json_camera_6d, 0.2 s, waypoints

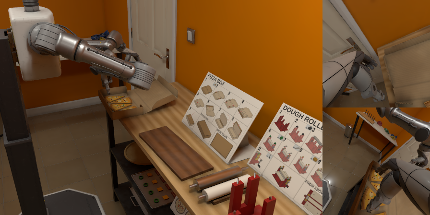R -311 -107 1754, 3 90 44, -27 -42 87, 99, tips 9 -6 134, 26 108 136, 7 108 135, -10 44 71. L -182 -248 2000, 4 95 32, -80 22 -56, 84, tips 11 -2 134, 25 -103 136, 6 -100 136, -11 -99 131. Base. Camera 810, 0 -90 -44
{"right": {"position": [-0.311, -0.107, 1.754], "rotation": [-0.962, 0.148, -0.230, -0.272, -0.419, 0.866], "gripper": 0.099, "thumb": [0.009, -0.006, 0.134], "index": [0.026, 0.108, 0.136], "middle": [0.007, 0.108, 0.135], "ring": [-0.010, 0.044, 0.071]}, "left": {"position": [-0.182, -0.248, 2.000], "rotation": [0.602, 0.231, -0.764, -0.797, 0.222, -0.561], "gripper": 0.084, "thumb": [0.011, -0.002, 0.134], "index": [0.025, -0.103, 0.136], "middle": [0.006, -0.100, 0.136], "ring": [-0.011, -0.099, 0.131]}, "base": [0.000, 0.000, 0.000]}

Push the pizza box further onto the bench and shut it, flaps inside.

{"right": {"position": [-0.328, -0.095, 1.754], "rotation": [-0.948, 0.189, -0.255, -0.312, -0.418, 0.853], "gripper": 0.098, "thumb": [0.009, -0.006, 0.134], "index": [0.026, 0.108, 0.136], "middle": [0.007, 0.108, 0.135], "ring": [-0.010, 0.044, 0.071]}, "left": {"position": [-0.134, -0.242, 1.976], "rotation": [0.555, 0.287, -0.781, -0.830, 0.125, -0.544], "gripper": 0.080, "thumb": [0.011, -0.005, 0.134], "index": [0.025, -0.100, 0.136], "middle": [0.006, -0.098, 0.136], "ring": [-0.011, -0.097, 0.131]}, "base": [0.000, 0.000, 0.000]}
